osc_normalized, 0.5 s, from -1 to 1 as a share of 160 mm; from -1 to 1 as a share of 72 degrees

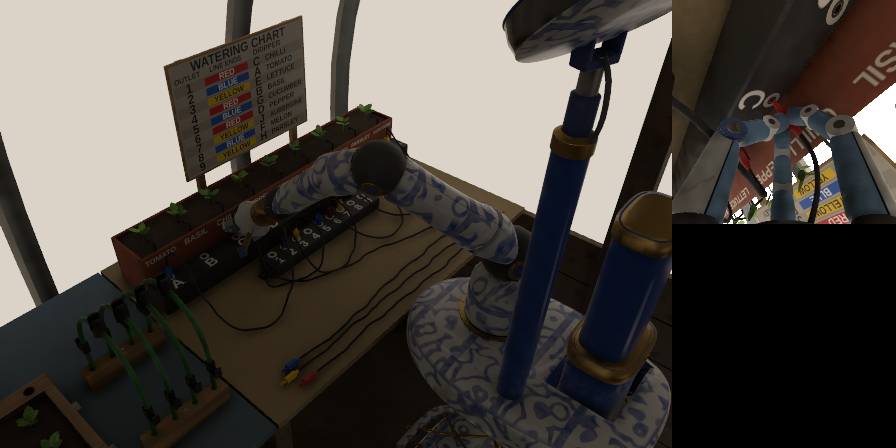R 684 194 95, 74 -3 -67, 67 8 73, 2, tips 0 -3 143, 11 5 145, -11 4 145. Base. Camera -322 887 1037, 55 -57 -62, -73 -68 -1

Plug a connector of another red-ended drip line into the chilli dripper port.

[-0.008, 0.002, -0.081, 0.000, 0.000, 0.000, 0.98, 0.000, 0.000, 0.000, 0.000, 0.000, 0.000, 0.000, 0.000, 0.000, 0.000, 0.000, 0.000]
